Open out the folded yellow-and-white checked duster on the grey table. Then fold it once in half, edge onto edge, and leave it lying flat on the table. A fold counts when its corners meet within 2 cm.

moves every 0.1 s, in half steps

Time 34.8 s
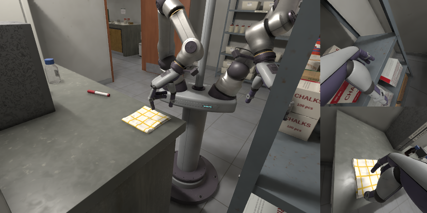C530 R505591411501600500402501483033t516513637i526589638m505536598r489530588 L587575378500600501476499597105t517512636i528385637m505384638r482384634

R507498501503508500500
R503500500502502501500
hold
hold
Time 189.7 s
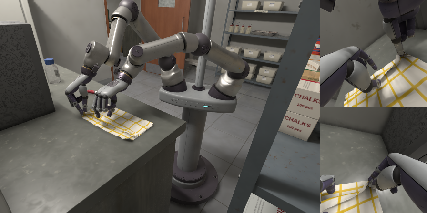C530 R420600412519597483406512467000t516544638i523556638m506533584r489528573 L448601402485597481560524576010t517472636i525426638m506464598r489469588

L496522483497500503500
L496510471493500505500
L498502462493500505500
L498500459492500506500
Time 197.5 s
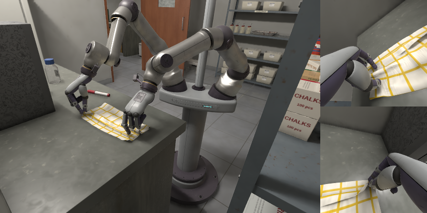C530 R420600412519597483406512467000t516544638i523556638m506533584r489528573 L480605387499600499552502586009t517470636i525422637m506467587r489471578

L502502501499500502500t500509501i501494501m500498507r500499507
Lt500515501i501490501m500497509r500498509
Lt500516500i501491500m500497508r500498508
Lt500514500
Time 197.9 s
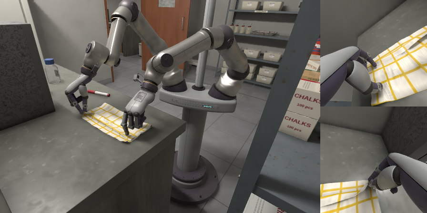C530 R420600412519597483406512467000t516544638i523556638m506533584r489528573 L480605387499600498552502586028t517483637i526412638m506464597r489469587

Lt500511499
Lt500508499
hold
Lt500506500i500497500
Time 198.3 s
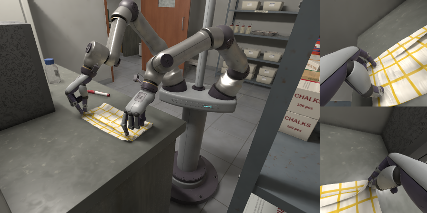C530 R420600412519597483406512467000t516544638i523556638m506533584r489528573 L480605387499600498552502586037t516491636i526411638m506464598r489469588

L500502503t500503500i500498500
L502502504t500506500i500495500
L503502505t500503500i500498500
L503502505t500507500i500495500
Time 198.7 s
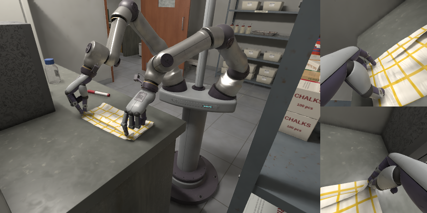C530 R420600412519597483406512467000t516544638i523556638m506533584r489528573 L481605388499600498552502586043t516495636i526407638m505464598r489469588

L503502505t500503500i500498500
L502502504t500507500i500494500
L502502504
L502502504t501504500
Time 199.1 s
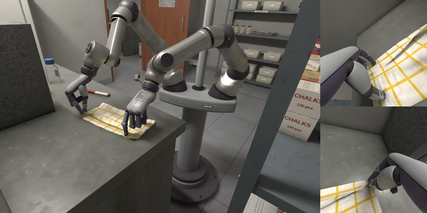C530 R420600412519597483406512467000t516544638i523556638m506533584r489528573 L481605389499600499552502586052t516501636i527401638m505464598r489469588

L503502503
L503502503t501500500
Lt500499501
Lt500498501
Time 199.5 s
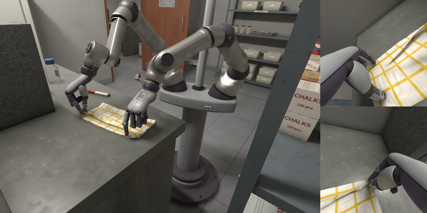C530 R420600412519597483406512467000t516544638i523556638m505533584r489528573 L481605390499600499552502586052t517501637i527401638m506464598r489469588

L499502502500500500500t500497501
Lt500497500
Lt500498500i500499500
L500494500t500498500
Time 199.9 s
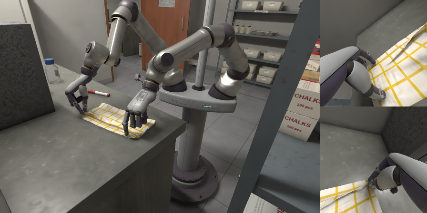C530 R420600412519597483406512467000t516544638i523556638m505533584r489528573 L481605390499600499552501586051t516500637i527401638m505464598r489469588

L500484500497500500500i500502500
L497470500496500502500t500494500i499508500
L493460502496502502500t500489500i499512500
L485464506496502502500t500489500i499512500
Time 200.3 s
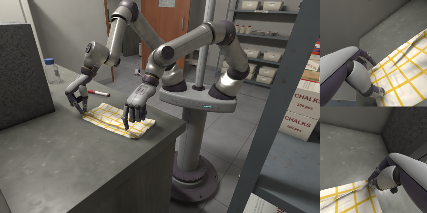C530 R420600412519597483406512467000t516544638i523556638m505533584r489528573 L480599390498600497552504585038t516492637i526410638m505464598r489469588

L474472509495502503500t500489500i499512500
L467486511495504503500t500490500i499512500
L464494514495504503500t500490500i499511500
L464498514495504503500t500491500i499505500
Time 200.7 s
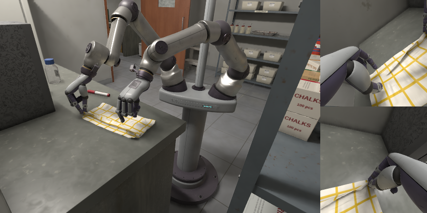C530 R420600412519597483406512467000t516544638i523556638m505533584r489528573 L473596393496600493554508584019t516480637i525424638m506464598r489469588

L464500514495504503500t500491500i500504500
L463500513496504505500t500499499i499505499r500501499
L464502514496504505500t500500499i500501500r500501500
L464502514495504503500t500499500i500501500
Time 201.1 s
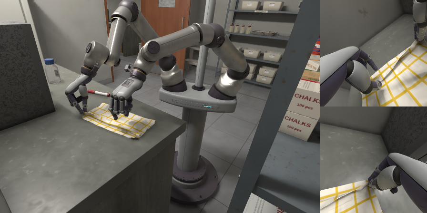C530 R420600412519597483406512467000t516544638i523556638m505533584r489528573 L465596396493599490557513581014t516476636i524427638m505464598r489470588

L464500514495504503500t501493499i500504499m500501499r500500499
L464502514495504503500t500501500i500499500r500500499
L464500512496504505500t500501500i500499500m500500501r500499500
L463502513496506505500t499500501i500497501
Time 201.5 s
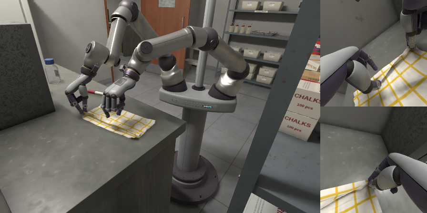C530 R420600412519597483406512467000t516544638i523556638m506533584r489528573 L457596398490599487559517579012t517474636i524427638m505464598r489469588

L464502514495506503500m500499501r500500501
L468502513495504503500t500498500
L478500508
L488500505
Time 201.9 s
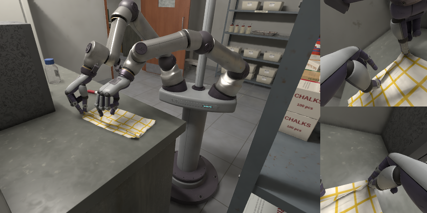C530 R420600412519597483406512467000t516544638i523556638m506533584r489528573 L451597401488598484560520577010t516472637i524426638m505464599r489470588

L496500502499500502500t500501500i500499500
L496508502t500503500i500497500
L490518502
L489526504
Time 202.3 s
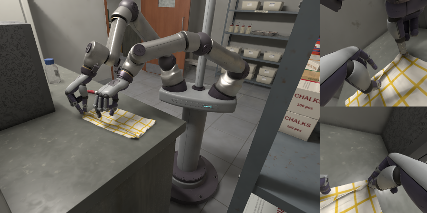C530 R420600412519597483406512467000t516544638i523556638m505533584r489528573 L449599401487598484560521577014t516474637i525424638m505463599r489470588

L490532502
L491526495
L493518486
L494506479499500502500
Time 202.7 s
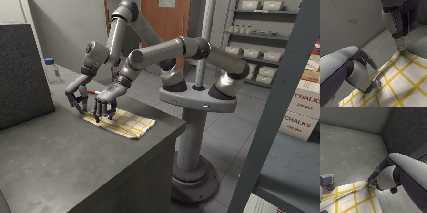C530 R420600412519597483406512467000t516544638i523556638m506533584r489528573 L448604399487598483560521577015t516475637i525423638m505463599r489470588

L491502477
L495500475499500502500
L499502476
L510500479499496502500
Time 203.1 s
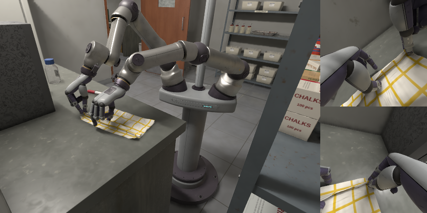C530 R420600412519597483406512467000t516544638i523556638m505533584r489528573 L447604394487598483560522577015t516475637i525423638m505463599r489470588

L519500484500494500500
L523500485500494500500
L526500485500494500500
L526500488501492498500
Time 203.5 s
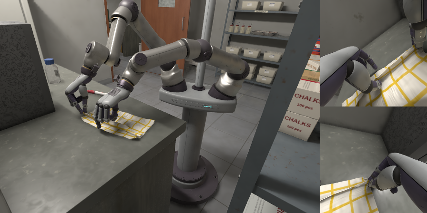C530 R420600412519597483406512467000t516544638i523556638m505533584r489528573 L452604391487598482556522580015t517475637i525423638m505463599r489470588

L526500485501492498500
L522500487501494498500
L518500491501496498500
L511500496
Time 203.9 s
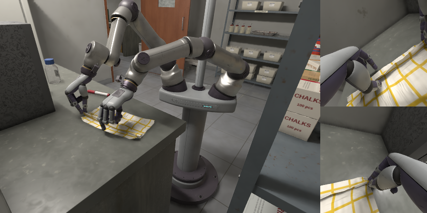C530 R420600412519597483406512467000t516544638i523556638m505533584r489528573 L457604389489598483553520583015t517475637i525423638m506463599r489470588

L504500498500498500500
hold
hold
hold
L501500498
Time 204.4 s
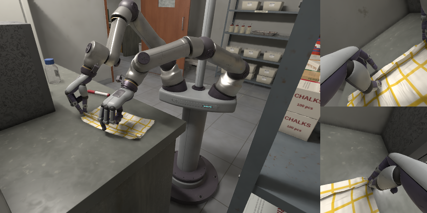C530 R420600412519597483406512467000t516544638i523556638m505533584r489528573 L457604389489598483552521583015t517475637i525423638m505463599r489470588

L504498495
L509498489
L513498485500498500500
L518498481500496500500
